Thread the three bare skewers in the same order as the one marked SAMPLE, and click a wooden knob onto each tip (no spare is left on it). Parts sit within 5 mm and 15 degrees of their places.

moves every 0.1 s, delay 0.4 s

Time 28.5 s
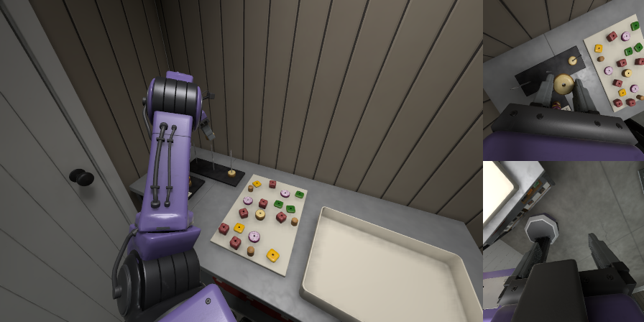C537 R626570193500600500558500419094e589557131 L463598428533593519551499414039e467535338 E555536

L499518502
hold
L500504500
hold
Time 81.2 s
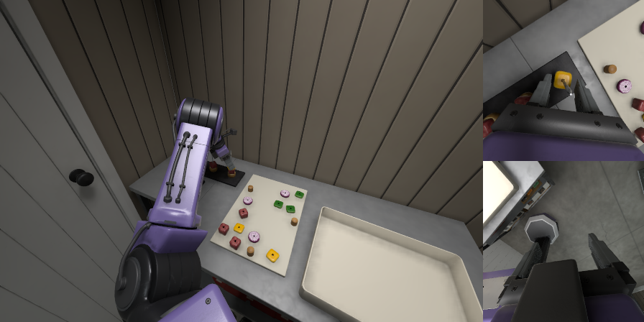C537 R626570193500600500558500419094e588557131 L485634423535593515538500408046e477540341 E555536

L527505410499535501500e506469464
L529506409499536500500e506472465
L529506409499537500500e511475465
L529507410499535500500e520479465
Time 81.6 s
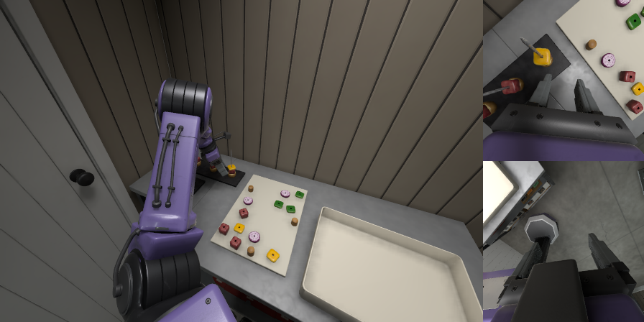C537 R626570193500600500558500419094e589557131 L483632399537593506514501401046e476528332 E555536

L526507418499530500500e521483467
L523508428499524500500e523488471
L517513446499515500500e521495482
L511518463499509500500e517501495
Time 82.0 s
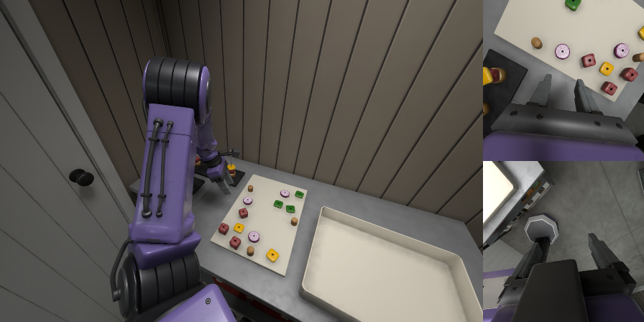C537 R626570193500600500558500419094e589557131 L492633373536593492477501403046e479520321 E555536

L506524479
L502526490
L501520496
hold
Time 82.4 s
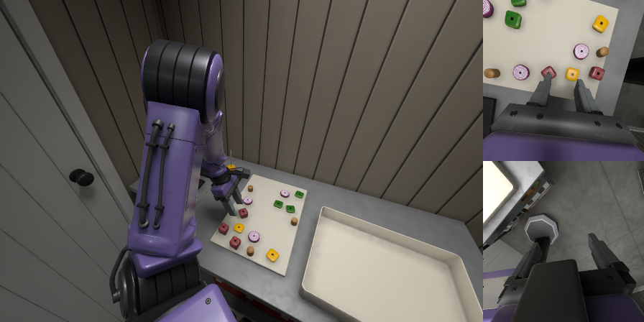C537 R626570193500600500558500419094e588557131 L498636355534593485458501409046e485517314 E555536

hold
hold
hold
hold
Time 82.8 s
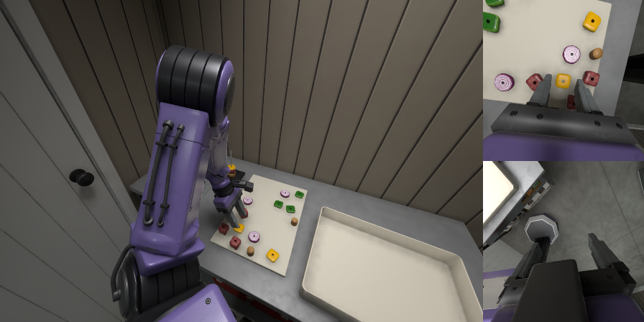C537 R626570193500600500558500419094e588557131 L499643351534593484456500410046e486520318 E555536

L499508500
L499516500500499500500
L499522499
L500523500500499500497
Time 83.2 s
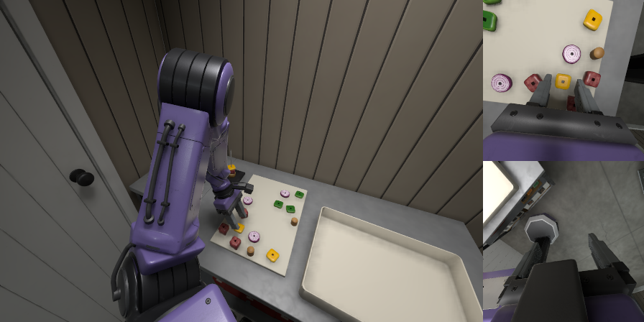C537 R626570193500600500558500419094e588557131 L499643351534593484456500410046e486520318 E555536

L500519500
L500514500
hold
hold
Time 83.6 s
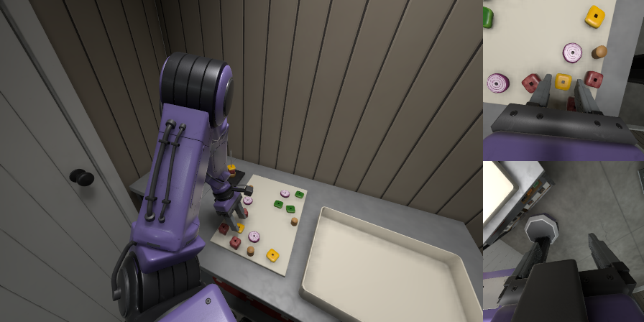C537 R626570193500600500558500419094e588557131 L499648351534593484457500410046e485522323 E555536

L500501500
L500500500500500500497
hold
L500500500500500500497
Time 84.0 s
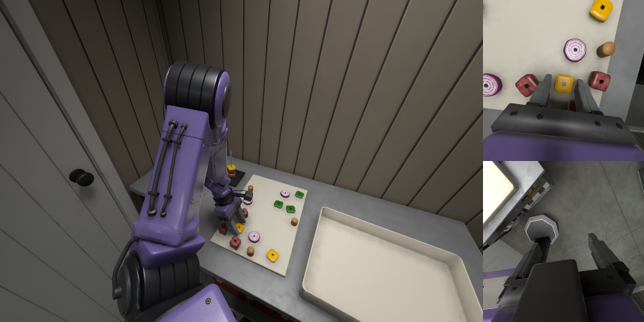C537 R626570193500600500558500419094e588557131 L499652351534593484457500410044e484524325 E555536

hold
L500500500500500500497
hold
L500500500500500500497
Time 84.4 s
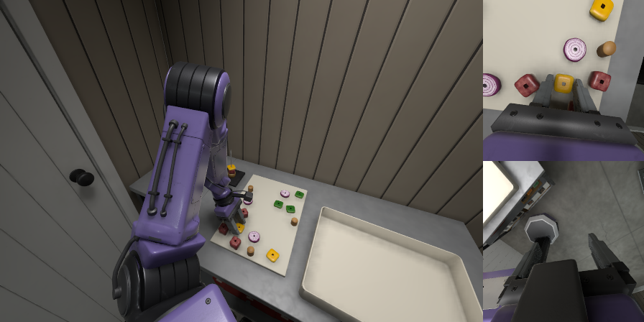C537 R626570193500600500558500419094e588557131 L499652351534593484457500410037e484524326 E555536

hold
L500500500500500500497
hold
hold
L500489500500500500497
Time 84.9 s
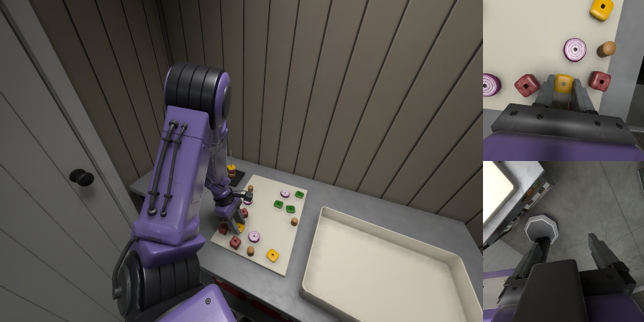C537 R626570193500600500558500419094e588557131 L499652351534593484457500410034e484524326 E555536

L499476502
L496459511500496500500
L491449523500492500500
L484447542500486500500e501486477
L477450558500480500500e498494490
L472454570500476500500e496501503
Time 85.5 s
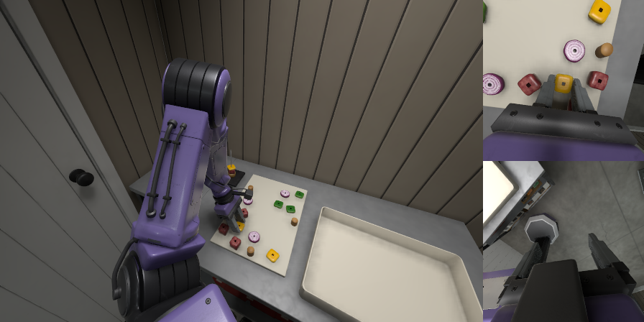C537 R626570193500600500558500419094e588557131 L498647351534593484457500410034e485521321 E555536

L470456575500473500500
L469457577500472500500
L469457576500471500500
L469458576500471500500
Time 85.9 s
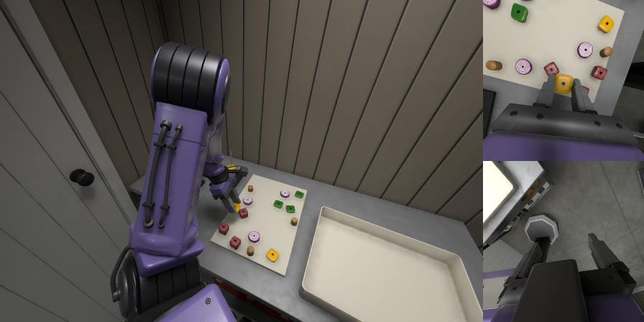C537 R626570193500600500558500419094e588557131 L492630369536593492477500403034e484518316 E555536

L469459577500470500500
L469463579500471500500e489521530
L468467581501471500500
L467475582501472500500
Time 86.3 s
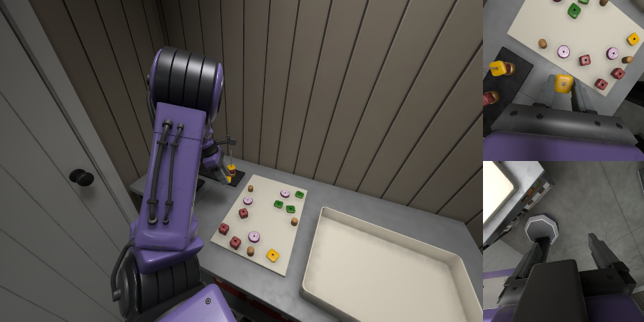C537 R626570193500600500558500419094e588557131 L484618389537593501503500400034e481520321 E555536

L468483581501474500500
L471492573501478500500
L476501561501483500500
L483510544501489500500
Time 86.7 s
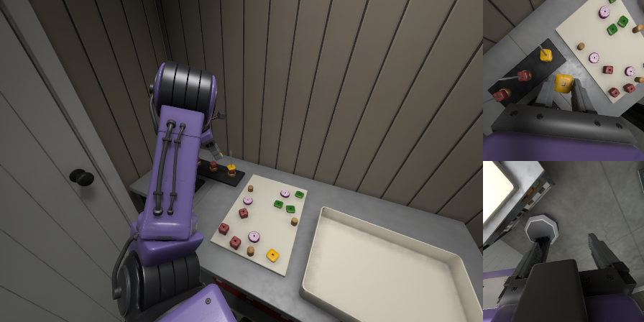C537 R626570193500600500558500419094e588557131 L474607413535593511533499405034e477528331 E555536

L489515528
L494513515
hold
hold
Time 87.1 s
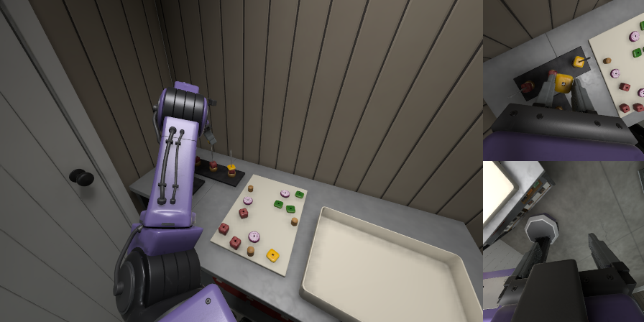C537 R626570193500600500558500419094e589557131 L466606433532593518551499414034e469541342 E555536

L500502500
hold
hold
L501502500
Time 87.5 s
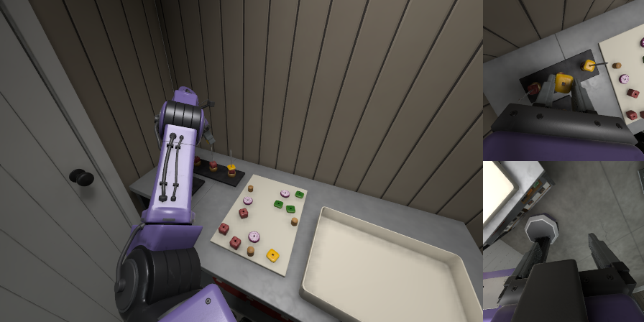C537 R626570193500600500558500419094e588557131 L464609437532593519553500415034e467546345 E555536

L501505500
L501510500
L500517500
L500530500
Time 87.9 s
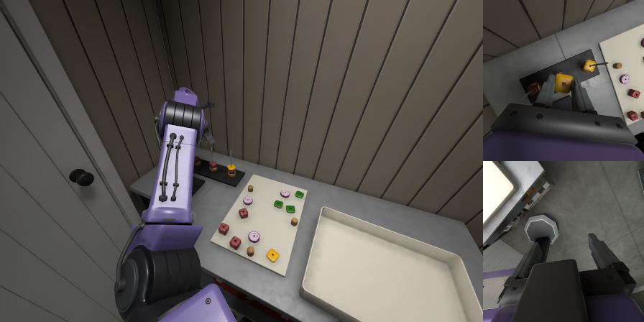C537 R626570193500600500558500419094e588557131 L464610437532593520553500415034e468546345 E555536

L500544500e505516508
L500558500
L500564500
L500557500
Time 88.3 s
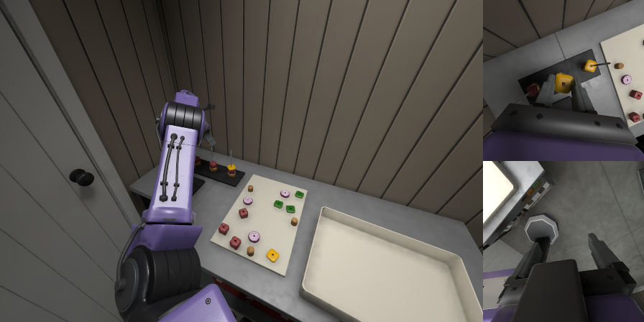C537 R626570193500600500558500419094e588557131 L465614437532593520553500415034e468547346 E555536

L499544500
L500526500
L499513500500500500512
hold
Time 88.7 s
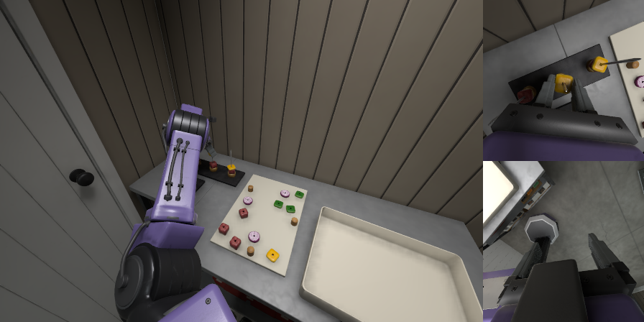C537 R626570193500600500558500419094e588557131 L465632437532593519553500415034e469554349 E555536

L500501500
hold
hold
hold
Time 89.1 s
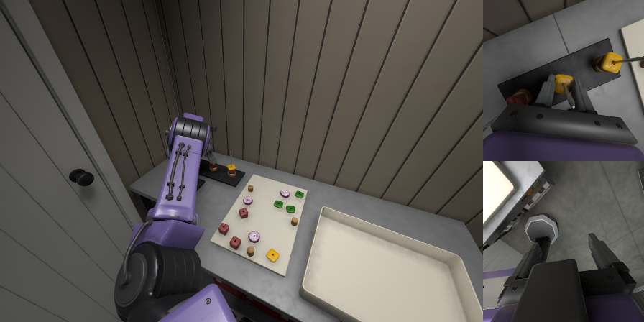C537 R626570193500600500558500419094e588557131 L465638437532593519553500415034e468558350 E555536

hold
hold
L497488498
L493476495
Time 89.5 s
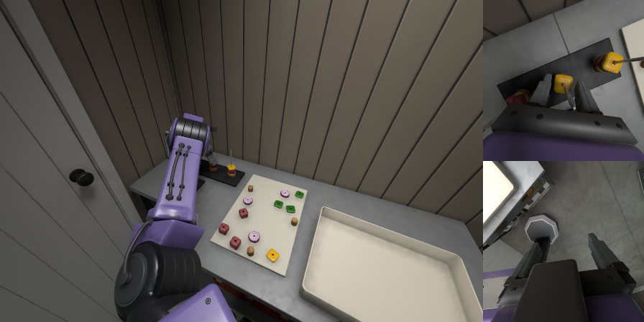C537 R626570193500600500558500419094e588557131 L465638437532593519553500415046e468558350 E555536

L480460487
L470451477e495460482
L471452464501504500500
L484460453501510499500
L509477443502517497500
L531492436501522496500
